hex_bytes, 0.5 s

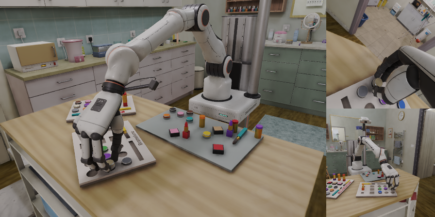R -167 380 502, 0 100 0, -48 1 -88, 21, tips 21 44 176, 33 87 178, 9 87 178, -15 61 79, -31 59 72. Base. Camera 421, -1 40 91, 100 3 0

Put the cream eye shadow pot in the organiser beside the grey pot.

7FF804841800800800D887F3770824809851815802842811800800800800800800800800800
